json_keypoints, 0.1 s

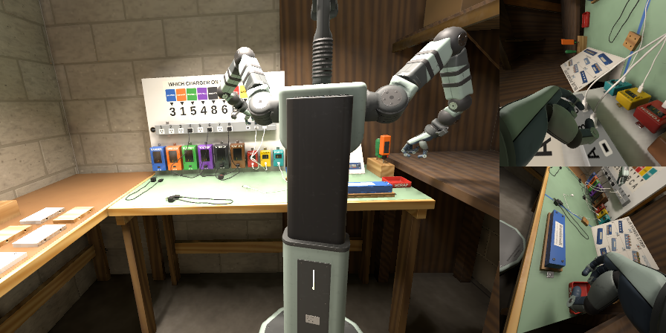R 332 -380 173, 0 0 -100, 42 91 0, 14, tips 14 21 90, 14 58 91, 5 37 62, -9 33 55. L 517 393 313, 60 17 -78, -26 97 1, 11, tips 16 -22 91, 15 -56 92, 6 -36 57, -9 -34 51. Base. Camera -885 -40 447, 92 31 -25, 30 -95 -5
{"right": {"points": [332.6, -379.8, 293.2, 325.2, -395.4, 173.3, 339.6, -364.5, 173.2], "thumb": [14.0, 20.7, 90.3], "index": [14.2, 58.1, 91.3], "middle": [5.1, 36.7, 62.2], "ring": [-8.7, 33.5, 55.4]}, "left": {"points": [445.1, 373.4, 406.3, 513.3, 408.5, 312.7, 521.4, 378.2, 312.4], "thumb": [15.6, -21.9, 90.8], "index": [15.1, -55.6, 91.6], "middle": [5.5, -36.2, 57.3], "ring": [-8.8, -34.0, 51.1]}, "base": [0.0, 0.0, 0.000]}

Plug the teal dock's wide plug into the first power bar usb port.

{"right": {"points": [333.1, -378.8, 293.4, 325.7, -394.6, 173.5, 340.0, -363.5, 173.4], "thumb": [14.1, 20.1, 90.7], "index": [14.3, 57.6, 91.3], "middle": [5.1, 36.8, 62.3], "ring": [-8.7, 33.4, 55.5]}, "left": {"points": [434.3, 388.3, 410.9, 501.6, 426.1, 317.2, 511.1, 390.2, 316.9], "thumb": [14.6, -18.9, 90.8], "index": [14.0, -59.9, 91.6], "middle": [5.5, -36.2, 61.3], "ring": [-8.8, -34.0, 55.1]}, "base": [-0.1, -0.1, 0.000]}
